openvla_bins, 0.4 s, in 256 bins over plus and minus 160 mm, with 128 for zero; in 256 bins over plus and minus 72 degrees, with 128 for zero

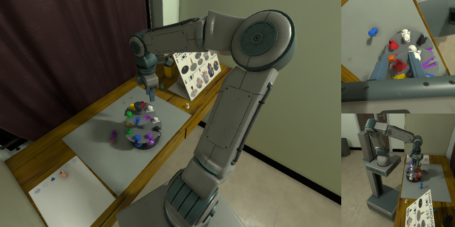R -87 -78 678, 1 67 75, 41 68 -61, 38. Base. Camera 697, 0 -66 -75

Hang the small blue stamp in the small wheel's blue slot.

119 130 209 128 124 123 87 128 128 128
